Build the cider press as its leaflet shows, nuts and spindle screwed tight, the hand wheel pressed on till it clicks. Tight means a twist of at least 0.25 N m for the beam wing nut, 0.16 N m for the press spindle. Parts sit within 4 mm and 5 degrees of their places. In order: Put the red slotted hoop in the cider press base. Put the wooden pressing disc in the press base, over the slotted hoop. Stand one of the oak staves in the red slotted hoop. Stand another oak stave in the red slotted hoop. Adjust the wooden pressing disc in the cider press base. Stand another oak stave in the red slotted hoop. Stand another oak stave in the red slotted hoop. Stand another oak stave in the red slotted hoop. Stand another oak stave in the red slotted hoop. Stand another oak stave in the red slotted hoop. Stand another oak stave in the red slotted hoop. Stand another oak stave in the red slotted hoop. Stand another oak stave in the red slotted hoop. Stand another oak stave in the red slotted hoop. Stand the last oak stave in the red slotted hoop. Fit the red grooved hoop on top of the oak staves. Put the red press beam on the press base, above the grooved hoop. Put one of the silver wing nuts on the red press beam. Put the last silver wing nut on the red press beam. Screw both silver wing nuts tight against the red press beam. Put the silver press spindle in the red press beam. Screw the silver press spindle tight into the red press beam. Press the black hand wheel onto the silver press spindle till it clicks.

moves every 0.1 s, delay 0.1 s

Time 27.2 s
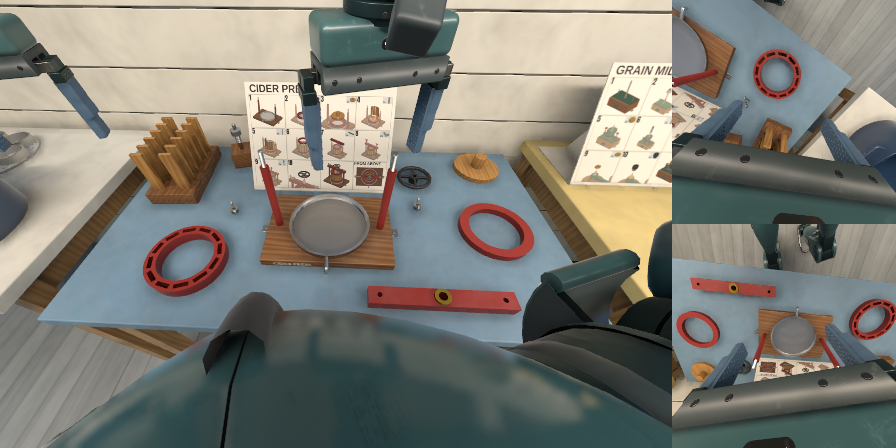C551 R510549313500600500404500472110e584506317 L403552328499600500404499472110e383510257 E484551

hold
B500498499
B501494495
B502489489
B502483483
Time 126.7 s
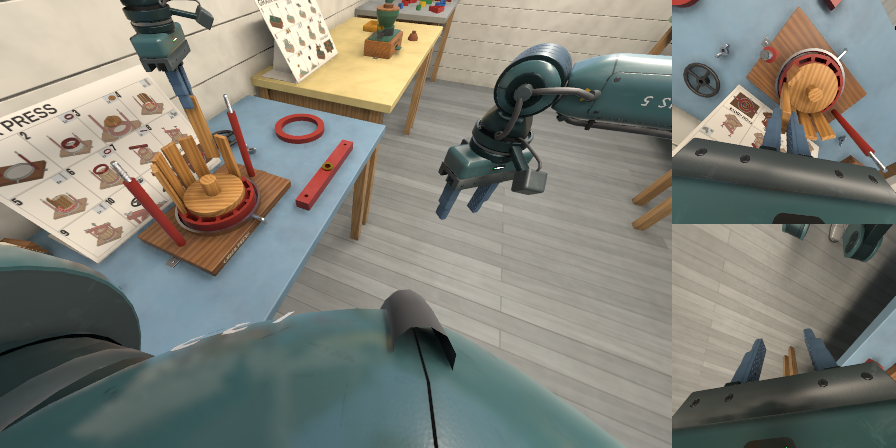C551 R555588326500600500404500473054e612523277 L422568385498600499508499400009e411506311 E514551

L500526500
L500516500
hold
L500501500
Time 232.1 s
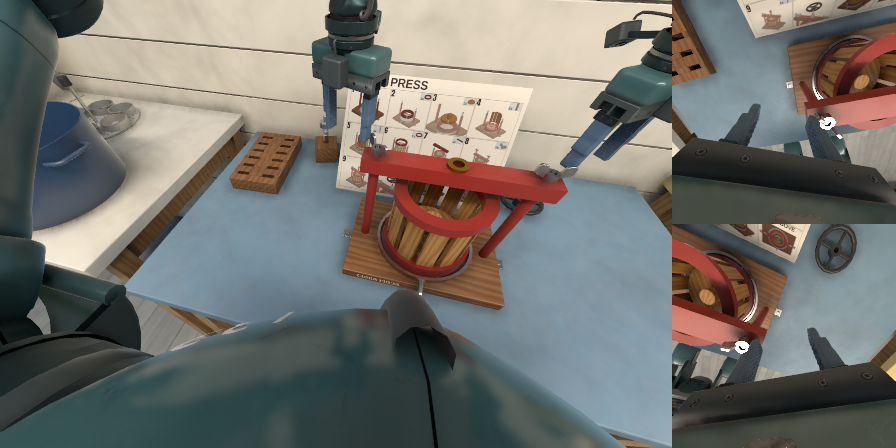C551 R599564330501600501594499535064e623517259 L507564356500600498578499437064e441508321 E514551

R469500486e498494499 L528501479
R465500504 L515501467
R472500522 L495500465e483488494
R487500533 L477500473
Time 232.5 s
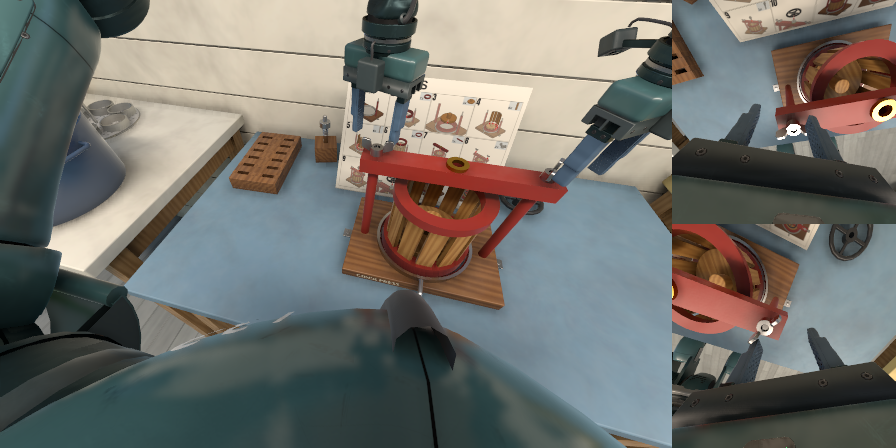C551 R588564324501600501594499535064e623515257 L518564349499600499578500437064e448507321 E514551

R507500532 L467500491
R524500525 L466500509
R534500508 L477500526
R534501489 L492501535
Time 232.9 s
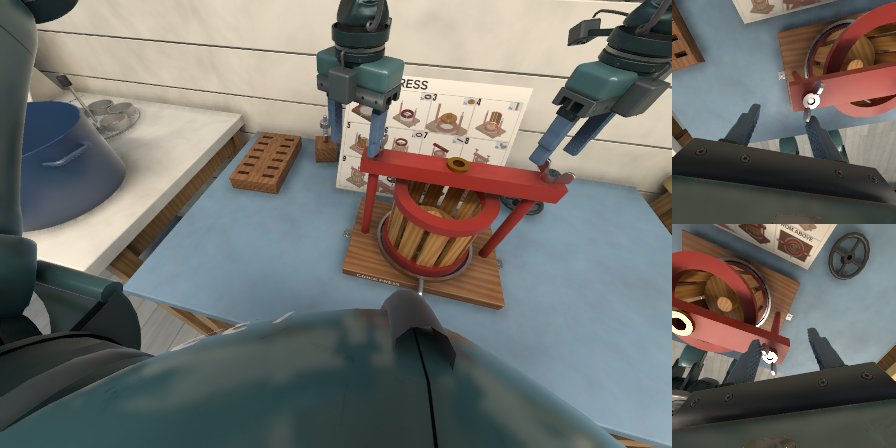C551 R589564337501600500593500536065e617515267 L506564344500600499578499437065e436505319 E514551

R523501473 L512501532
R506501465 L528500522
R487500469e510498479 L534500503
R472500480e501494493 L532501484
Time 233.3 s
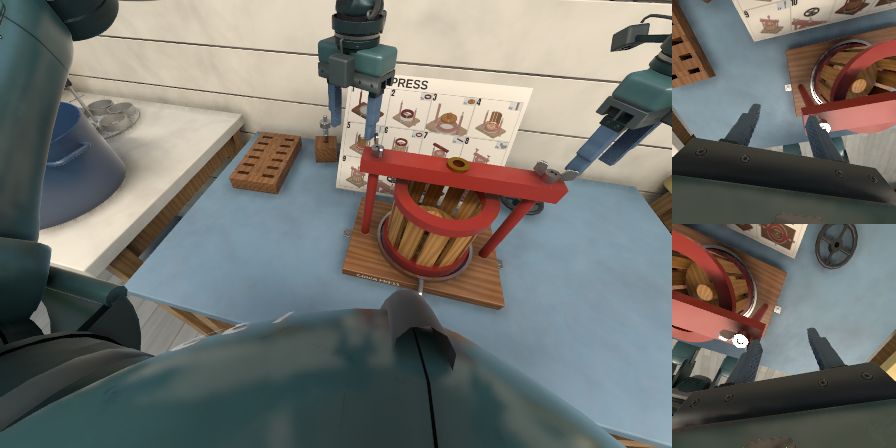C551 R598565328501600501594499535064e624518257 L509564357500600498578499437064e443508322 E514551

R464500498 L519500469
R464500513 L506500463e493487494
R477500513 L499500475e492489495
R491500505 L499500490e497497499
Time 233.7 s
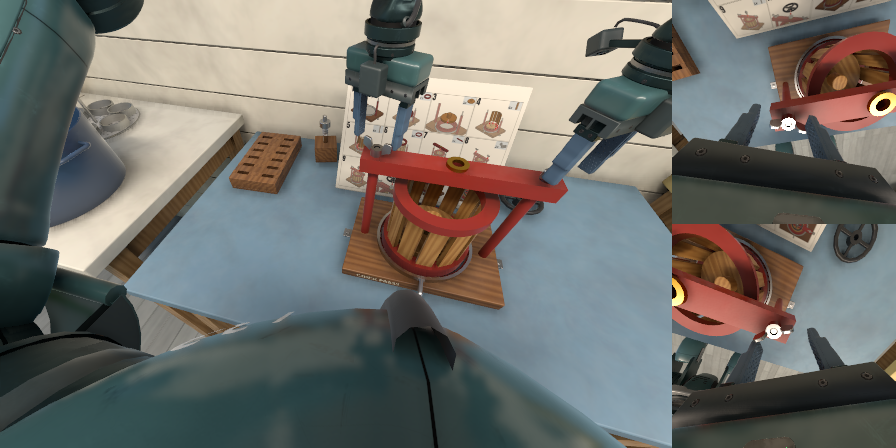C551 R585565325501600500593499536064e622515259 L518564346500600499578500437064e448505321 E514551

hold
hold
hold
hold
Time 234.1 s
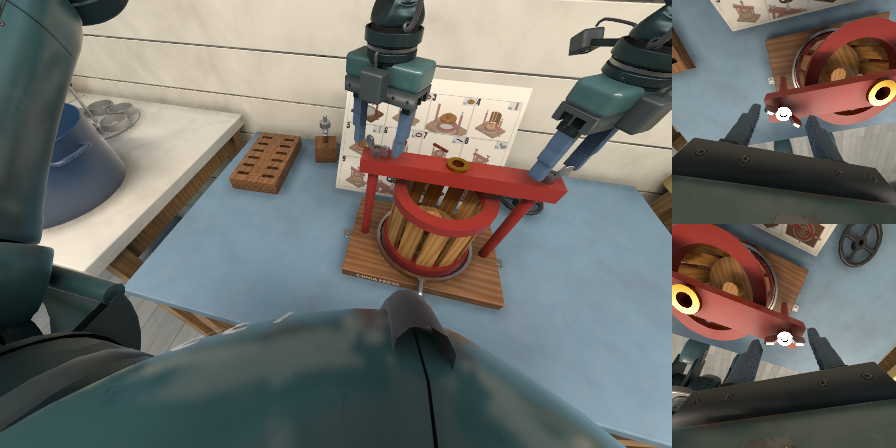C551 R583565327501600500593499536064e621514261 L518564344500600499578499437064e447505320 E514551

R501503500500509500500 L500503500500510500500
R501505500500517500500 L500505500500519500500
R500504500500515500500 L500504500500516500500
R500502500500508500460 L500501500500508500460
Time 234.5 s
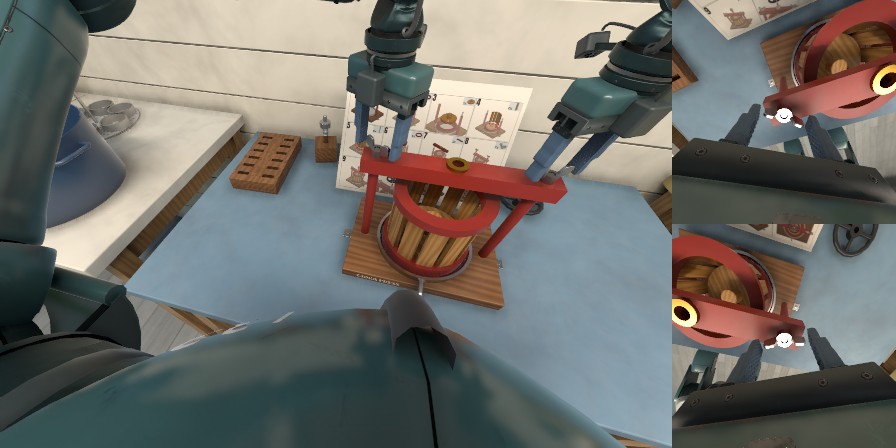C551 R583566327501600500598499521064e621515261 L518565344500600499566499425064e447506321 E514551

R500500500500503500460 L500500500500503500460
R500500500500501500460 L500500500500501500460
R499500500500500500460 L500500500500500500460
R499500500500504500490 L500500500500504500490
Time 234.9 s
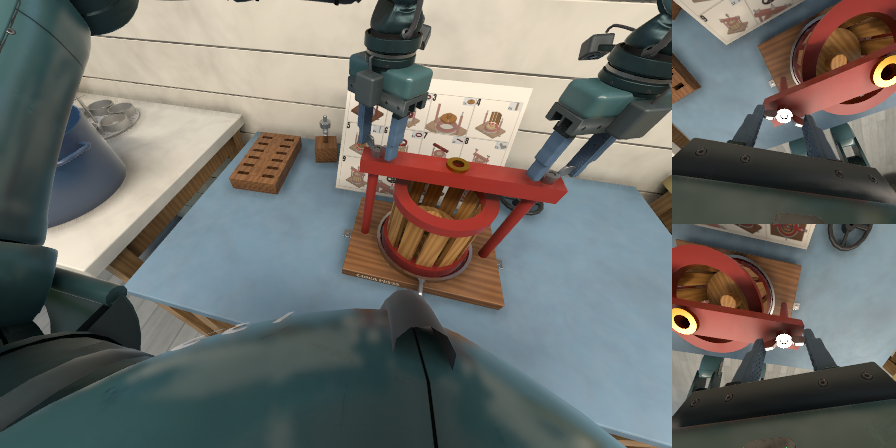C551 R583566327501600500599499516053e621515261 L518565344500600499563500422053e447507321 E514551

R499500500500523500490 L500501500500523499490
R499500500500544500490 L500501500500544499490
R499500500500553501500e497492499 L501501500500553499500
R499500500500555501500 L501501500500555499500e499508503
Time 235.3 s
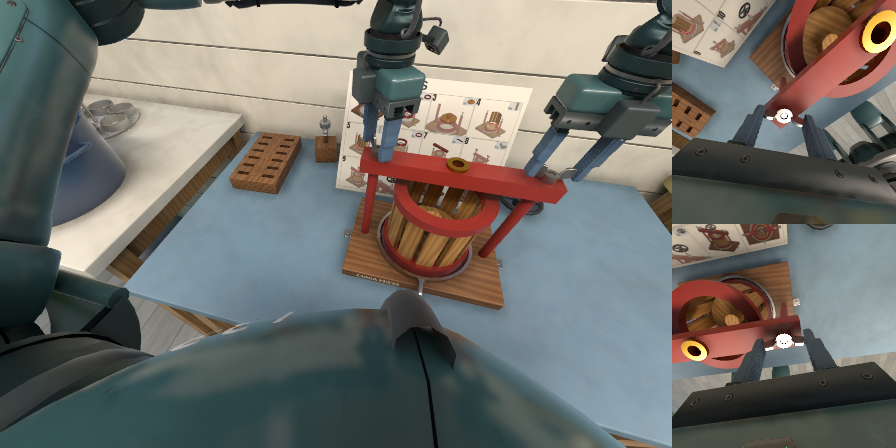C551 R583566327501600500596499472053e621514261 L518565344500600499523499403053e446509322 E514551

R499500500500556501500 L501500499500556499500
R499500500500556501500 L501500499500556499500
R499500501500556501500 L501500499500556499500
R499500501500554501500 L501500498500554499500
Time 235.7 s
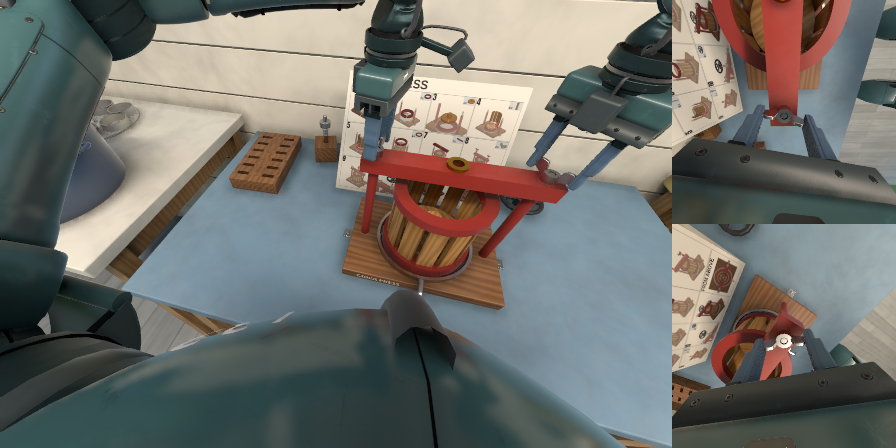C551 R583566326501600500544500410053e619510260 L518565344499600500444499417053e446513324 E514551

R499500501500542501500e497492499 L501500498499542499500e499505502
R499500500500528500500 L501500498499529499500
R499500501500522500500 L500500498499523499500
R499500501500522500500 L500500498499523499500
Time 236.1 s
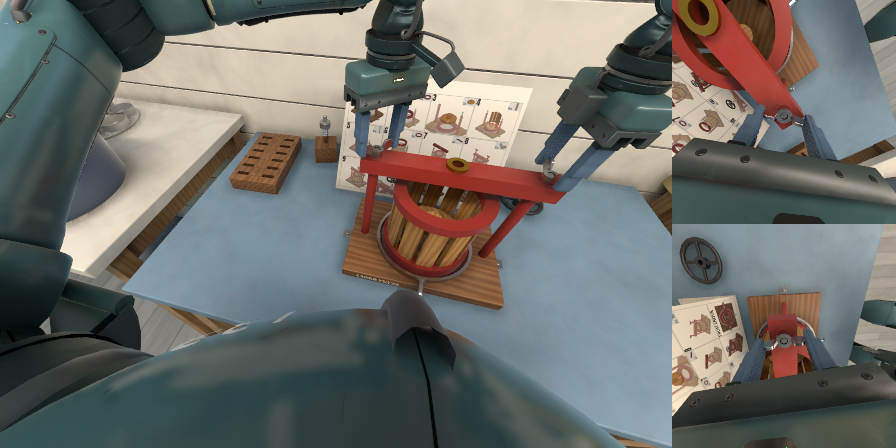C551 R583567326501600500489500401053e618508260 L518566344499600500408499460053e446515325 E514551

R498500501500522500500 L500500498500523499500
R498500501500521501500 L500500498500521499500
R499500501501514501500 L500501498499514499500
L499501499
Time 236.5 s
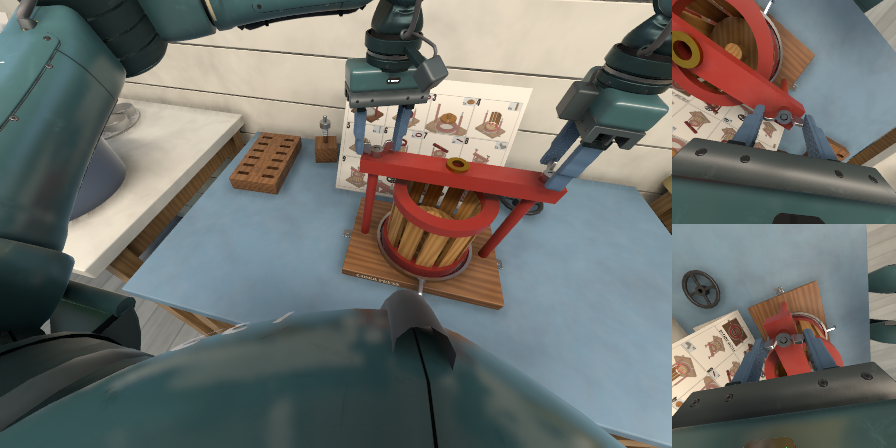C551 R583567327500600500461500408053e618507260 L518566344500600500401500488054e446517325 E514551

hold
hold
R500499500500502500511 L499500500500502500511
hold
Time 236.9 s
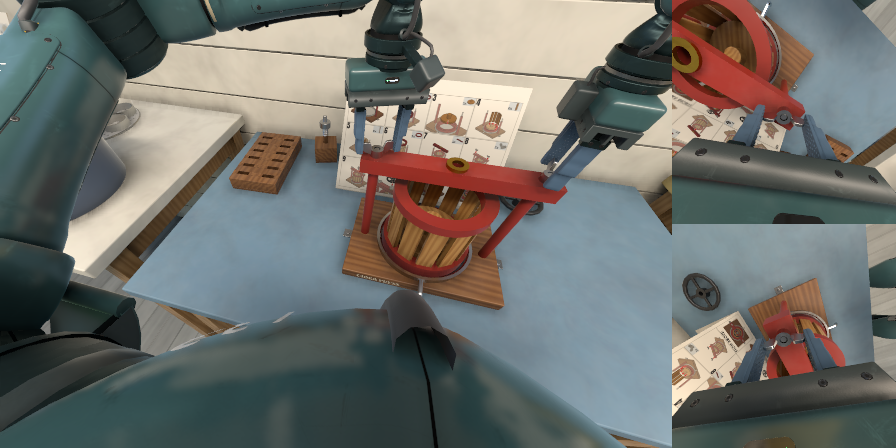C551 R583567327500600501459501409053e618507259 L518566344500600499401500490054e446517326 E514551

R500499500 L500499500
R500497500 L501497500
R500483499 L500483500
R504468497 L498469503501500500500
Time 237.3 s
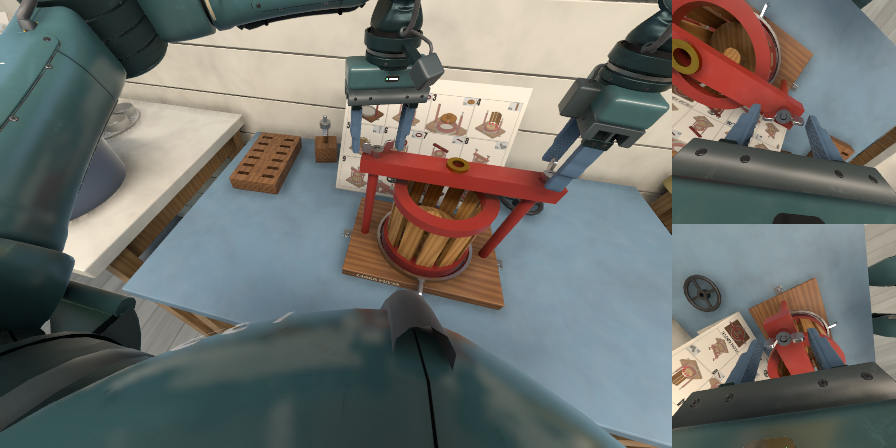C551 R583565327500600500458500409064e618506259 L518564344500600499400500491064e446517325 E514551

R521469488 L488466518505502499500
R541479478 L478473536510504498500e483487494
R552490471 L472486550514505497500
R553497470e520513462 L470499556515506498492
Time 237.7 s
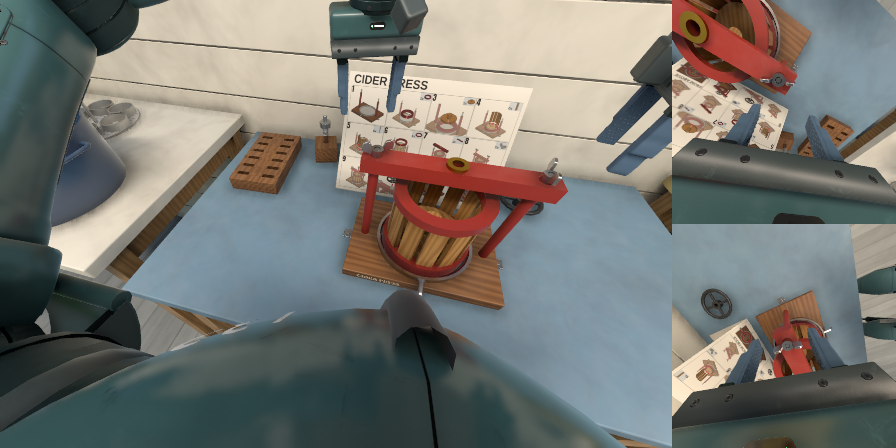C551 R595554320500600501457501410064e621505252 L511551354502600509400503495064e443512323 E514551

R544501475499499500500 L472509560516506498500
R531501483 L476514562517506498500
R517501491 L481518563517506498500
L485521562517506498500
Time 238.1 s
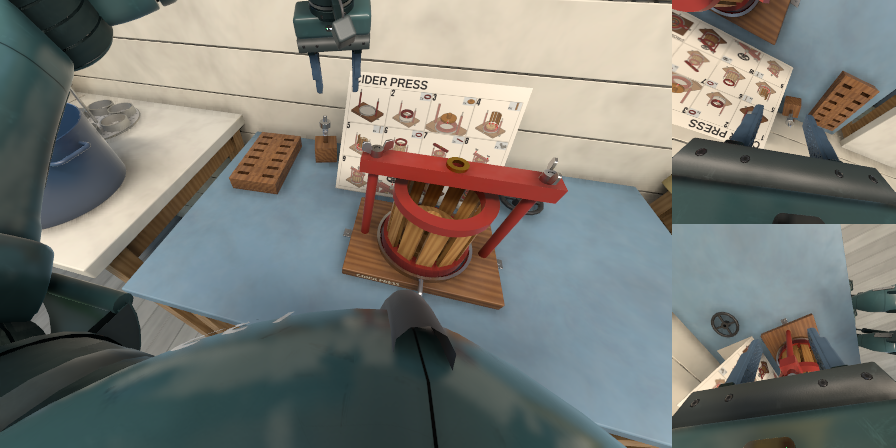C551 R612553311500600500458500409064e628511239 L500555380507595532400506506056e434515324 E514551

L488524562517506499500
L490526562517505499500
L492526561517505499500
L492527559516505500500
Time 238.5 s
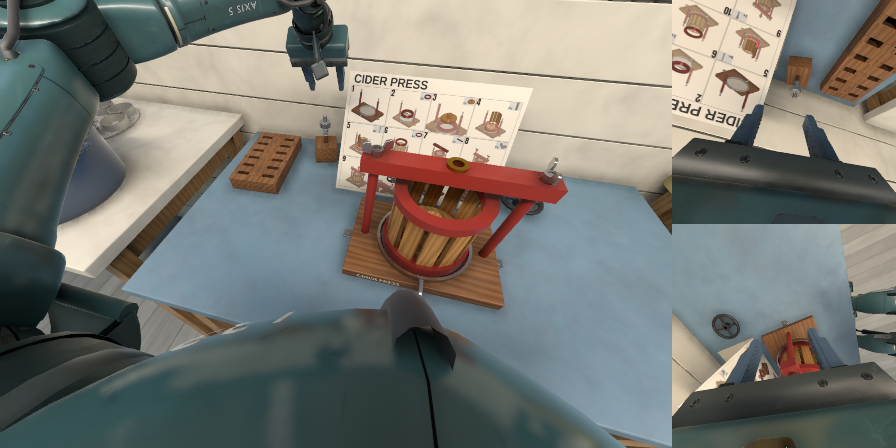C551 R612553311500600500458500409064e628511238 L494566407512584552401504515056e433524326 E514551

L493534552515504500500
L495541543513503500500
L498538526508502500500
L500530510
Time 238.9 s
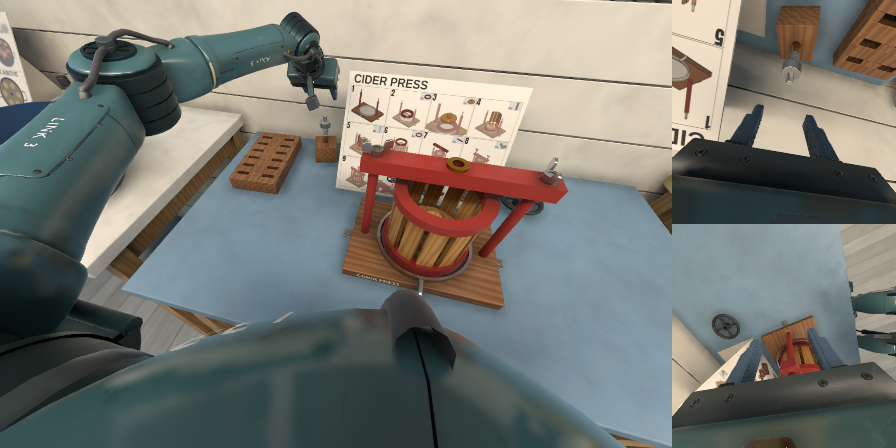C551 R612553311500600500458500409064e628511238 L491579426514574566402500521056e440535329 E514551

L501517502
L501508500501500499500
hold
hold
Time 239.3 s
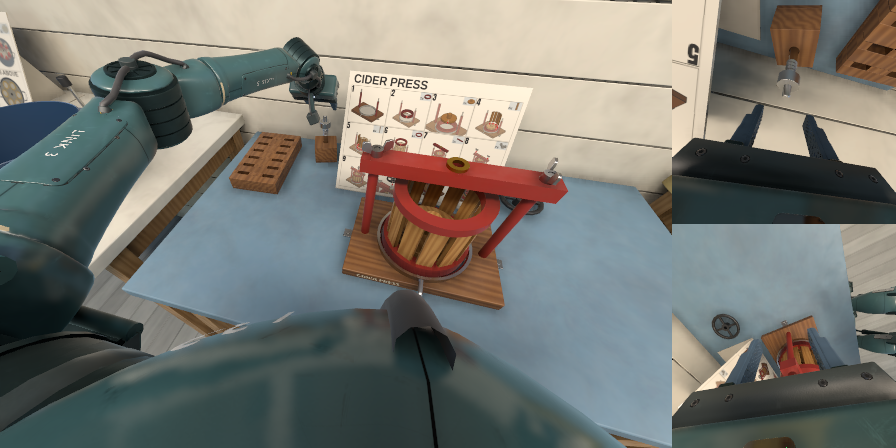C551 R612553311500600500458500409064e628511238 L491587429515572568402500522056e441540329 E514551

L501500500
hold
hold
hold
L500515502500501500500
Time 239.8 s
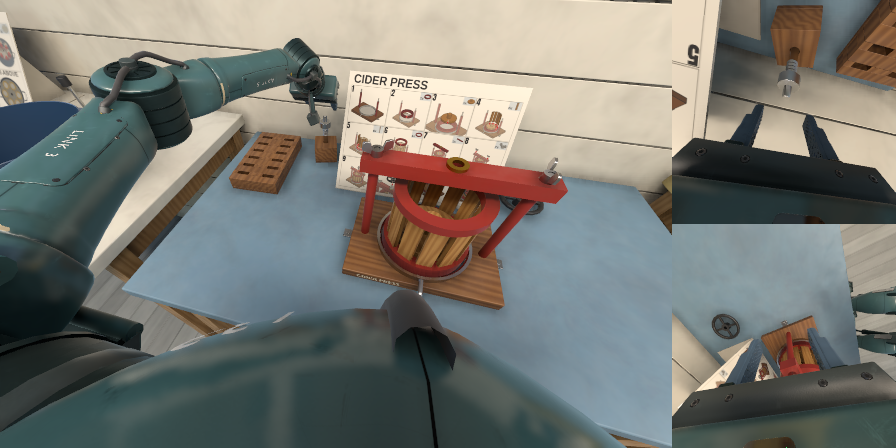C551 R612553311500600500458500409064e628511238 L491587429515572568402500522056e441540329 E514551

L501530504
L501533503
L500526501
L500515500
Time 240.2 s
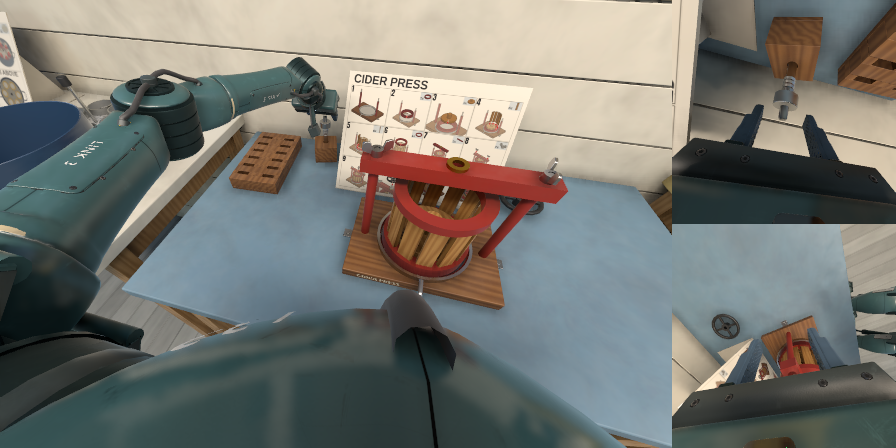C551 R612553311500600500458500409064e628511238 L491597430516572568403500523056e444546329 E514551

hold
hold
L499500500500500500460
L499500500500500500460
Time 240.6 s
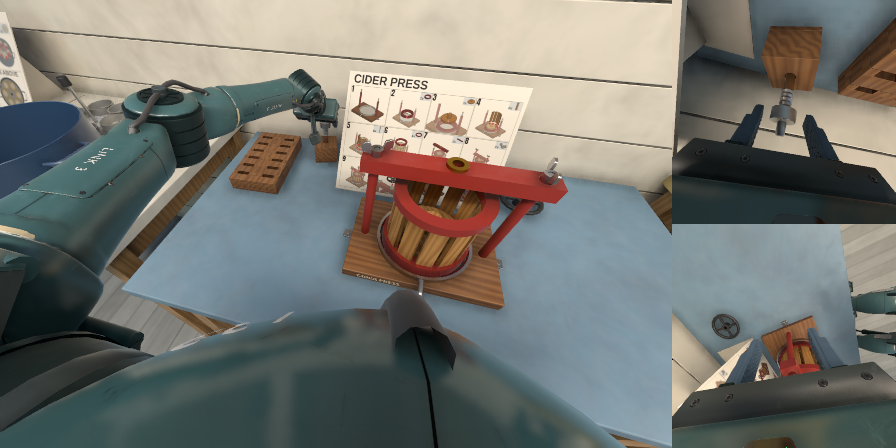C551 R612553311500600500458500409064e628511238 L491601430516572568403500523056e445548329 E514551

L500500500500500500460
L500500500500500500460
L500500500500500500464
hold
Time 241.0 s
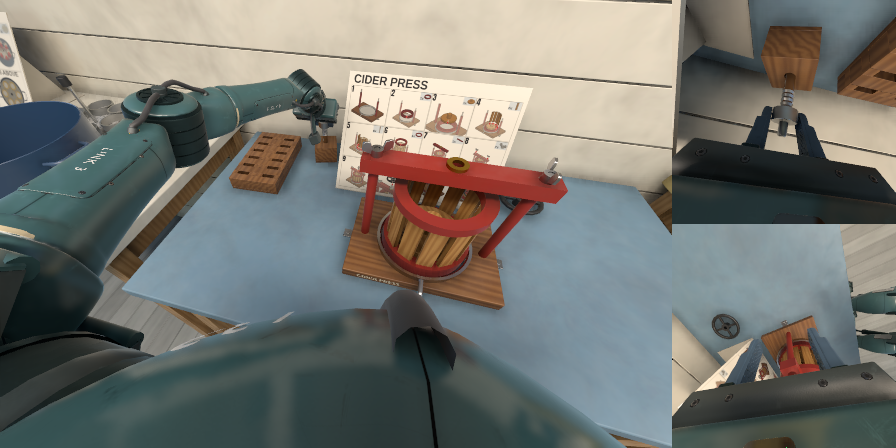C551 R612553311500600500458500409064e628511238 L491601430516572568403500523034e445548329 E514551

hold
hold
L500484500
L500466500
L501448498500500500500
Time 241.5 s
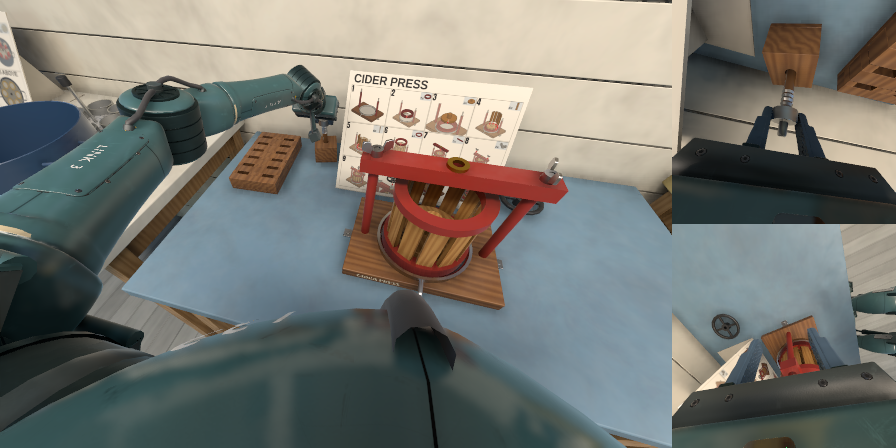C551 R612553311500600500458500409064e628511238 L491597430516572568403500523033e445547329 E514551

L502441493
L506442482500499500500
L510450469500498500500e480464495
L514460457500497500500e478469493
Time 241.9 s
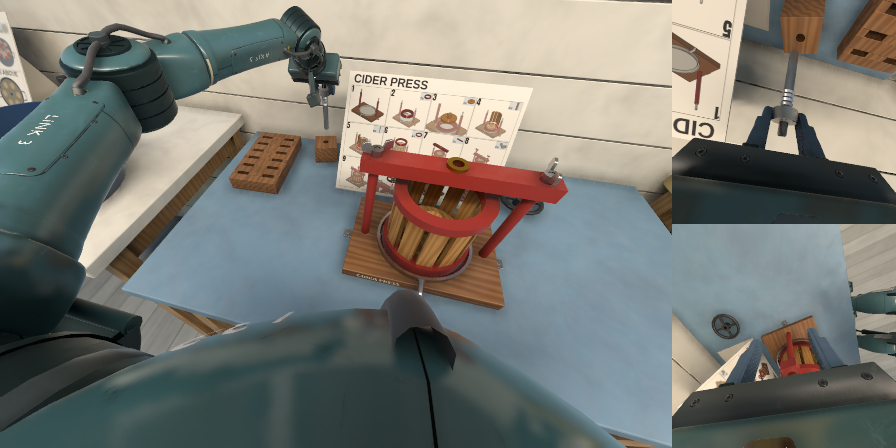C551 R612553311500600500458500409064e628511238 L493573424515572568402500522033e439534328 E514551

L516467450499497500500e481473492
L518471447499497500500
L518472446499497500500
L518472446500496500500
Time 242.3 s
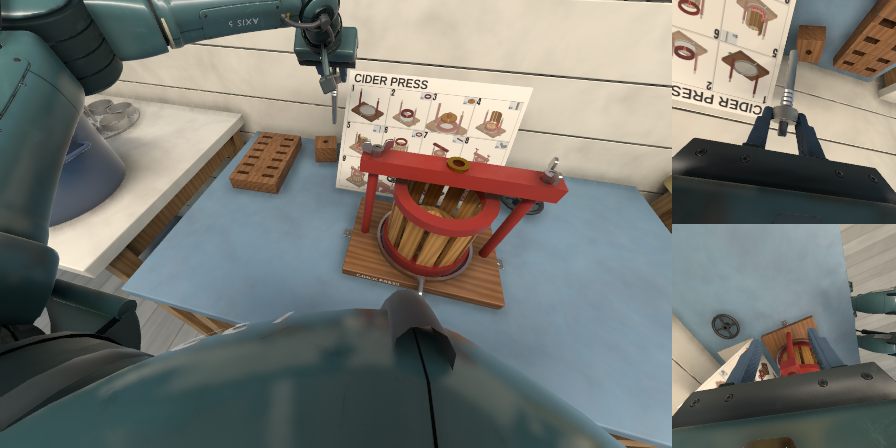C551 R612553311500600500458500409064e628511238 L500558403512572568402500517033e431522325 E514551

L518471447500496500500
L519471447500497500500
L519472447499497500500
L523474447499496501500
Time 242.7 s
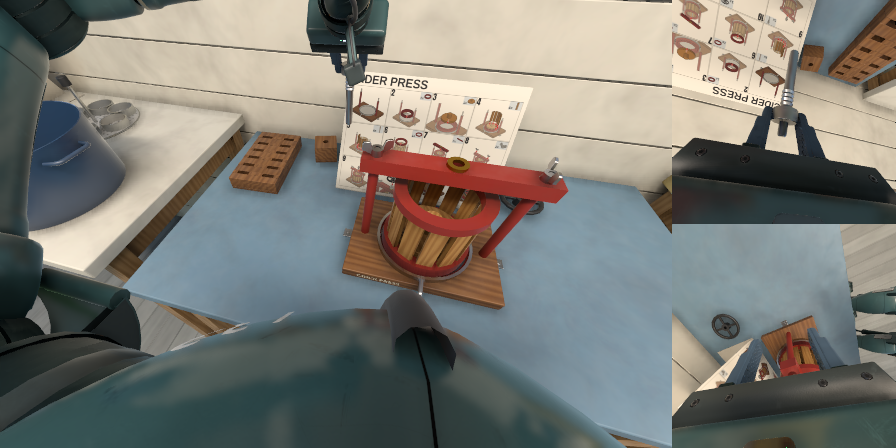C551 R612553311500600500458500409064e628511238 L508546380509572569401500512033e431512322 E514551

L527477449500496501500
L533481451500496500500
L539485453500496500500
L545491457500497500500
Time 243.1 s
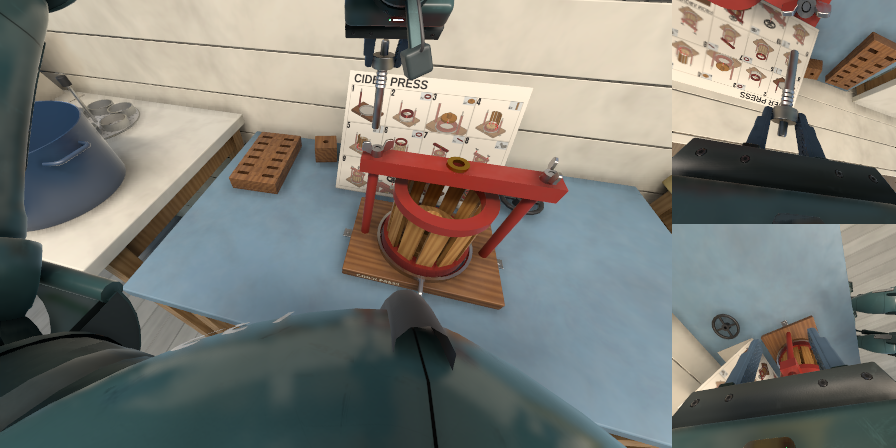C551 R612553311500600500458500409064e628511238 L520536359504572569400500506033e441503319 E514551

L549495461501497500500
L550498464501497500500
L548500467500497500500
L537503475
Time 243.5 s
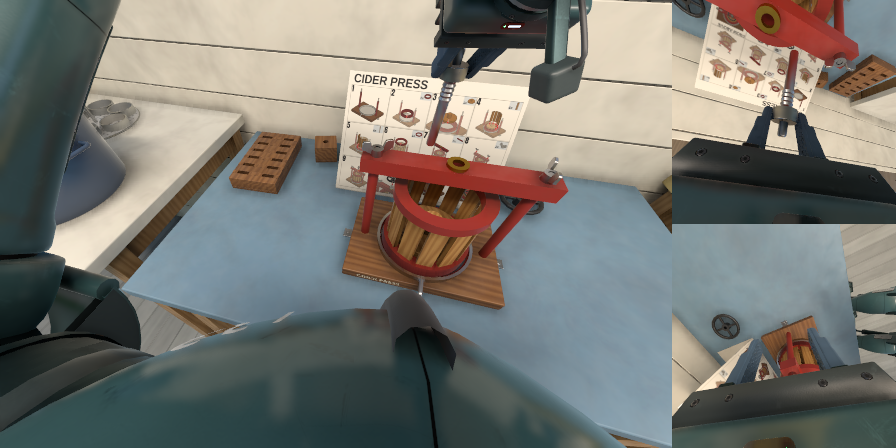C551 R612553311500600500458500409064e628511238 L542535342500572569400499501033e464498314 E514551

L523506485501499499500
L511504493
L504501498500500500500
L501500499
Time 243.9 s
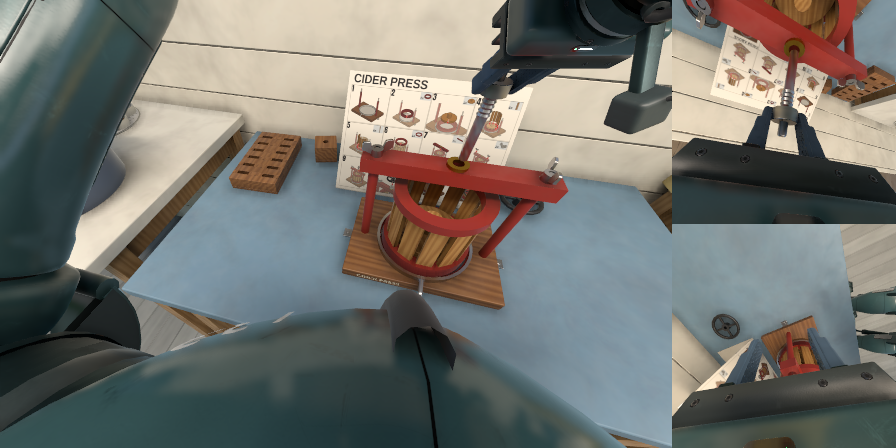C551 R612553311500600500458500409064e628511238 L551536336500572570400500500033e477498309 E514551

hold
hold
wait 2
L500505503501500500500
L500512506502500501500
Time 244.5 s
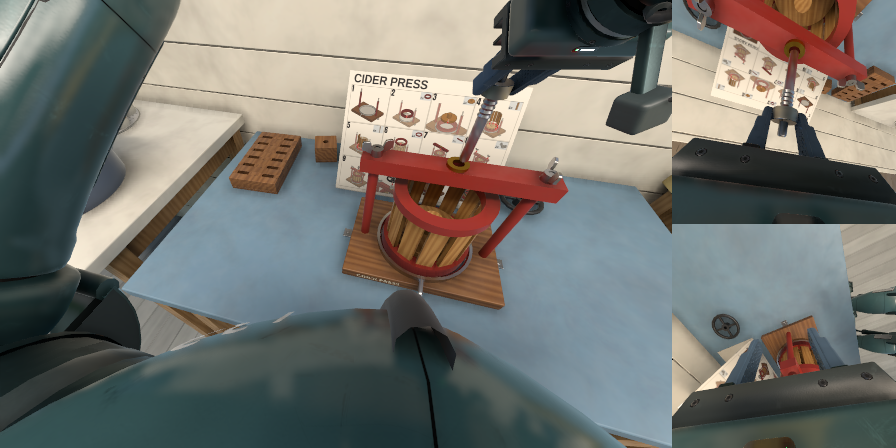C551 R612553311500600500458500409064e628511238 L551537336499572570400500500033e477498309 E514551

L500519505
L500524501
L500529500
L500531500
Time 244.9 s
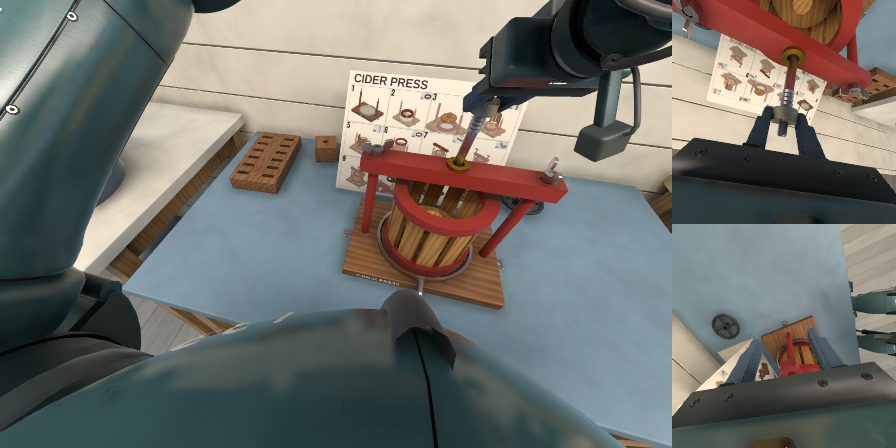C551 R612553311500600500458500409064e628511238 L551545338499571571400499500033e478501311 E514551

L499531500
L499526500
L500515499
hold
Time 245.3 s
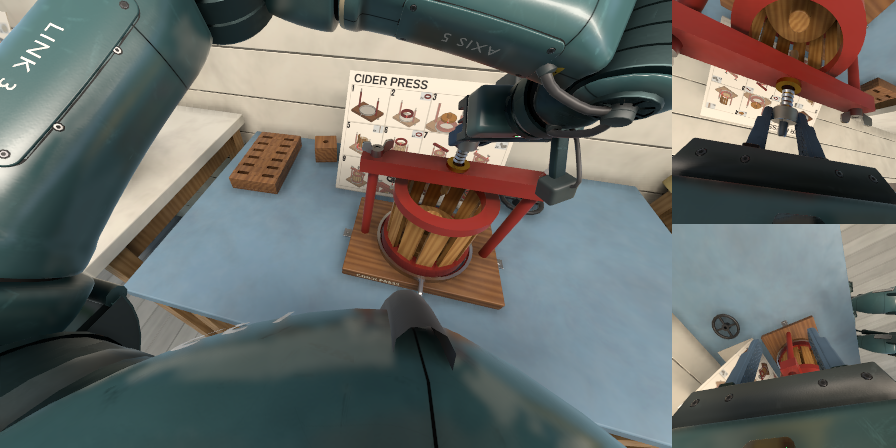C551 R612553311500600500458500409064e628511238 L551558338499570571400499500033e479507314 E514551

hold
L500501501499514501500
L501502501499529501500
L501502500500535501500
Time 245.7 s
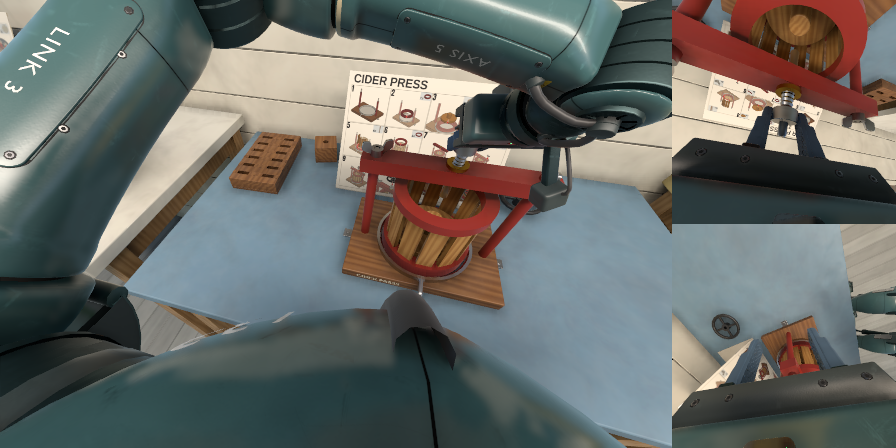C551 R612553311500600500458500409064e628511238 L551559338505570571400499508033e476507315 E514551

L501502500500534501500
L501502500499534501500
L500501499499535501500
L500501499500535501500e462512509
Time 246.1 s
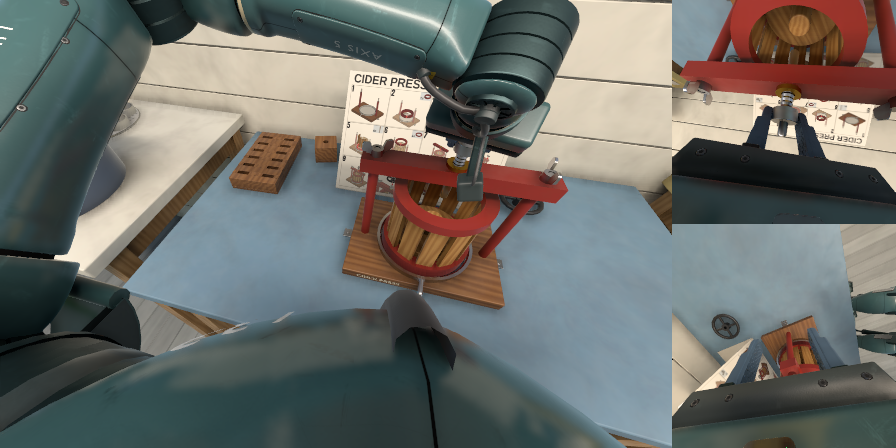C551 R612553311500600500458500409064e628511238 L552559338539571559417499556033e458509322 E514551

L500501499500532501500
L500500499501520501500
L499500500
hold
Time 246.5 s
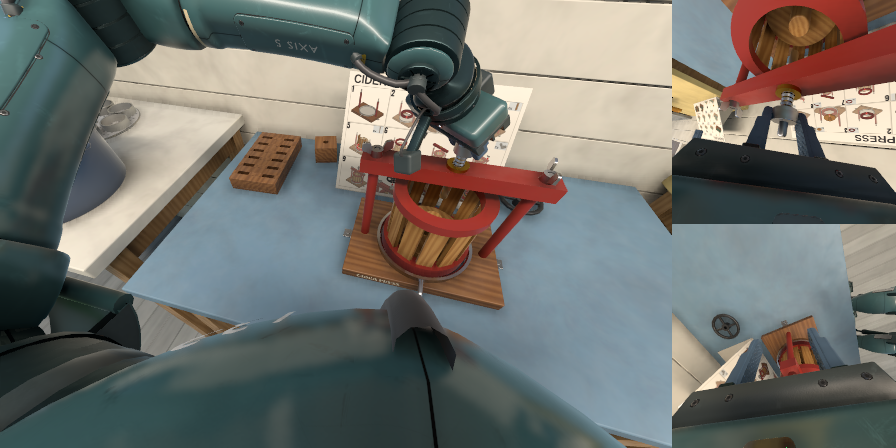C551 R612553311500600500458500409064e628511238 L553559337560571537449498586033e446514325 E514551

hold
L499501501501500500517
hold
hold
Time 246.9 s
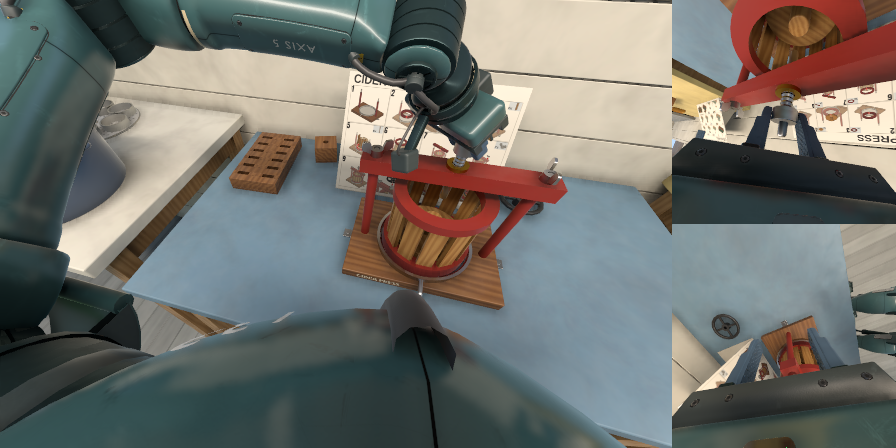C551 R612553311500600500458500409064e628511238 L552559337560571537449498586038e445515325 E514551

hold
L500500499499500502500
L500501500495500508500
L500501500491500515500
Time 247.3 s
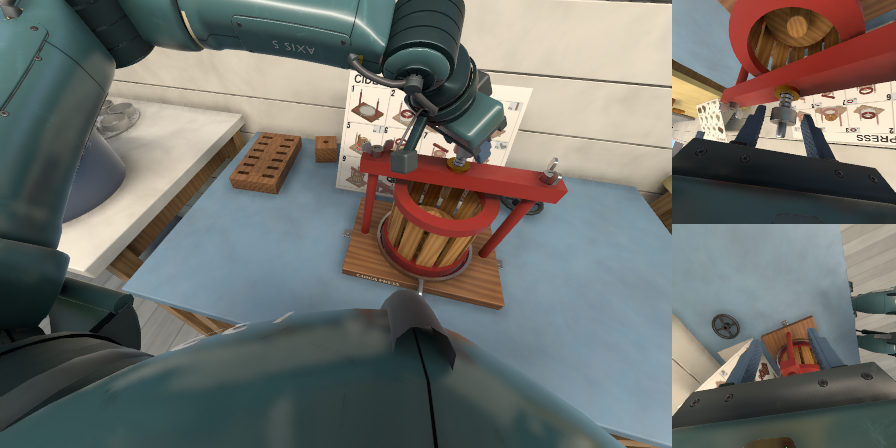C551 R612553311500600500458500409064e628511238 L552560337559572537449498586050e445514325 E514551

L499500500488500522500
L498500499485500526500
L498500498483499528500
L498499498484499527500
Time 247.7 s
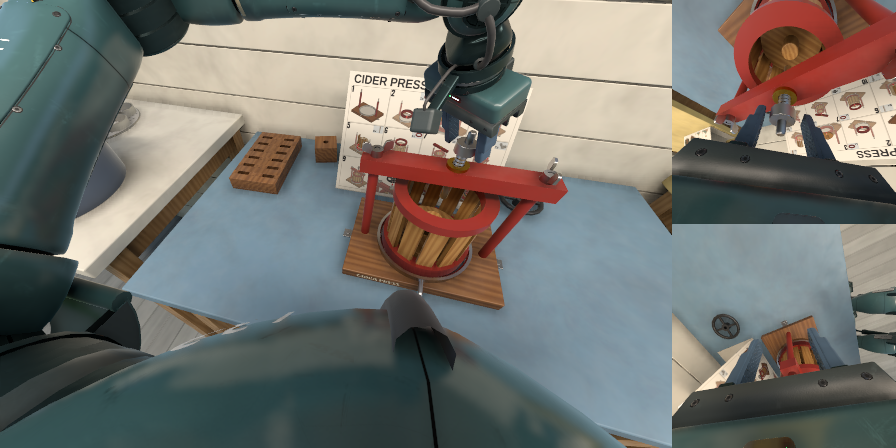C551 R612553311500600500458500409064e628511238 L552560337534591522450498586050e458511323 E514551

L499498498487500522500
L499499499491496515493
L498500500495475507500
L499500500498454502500
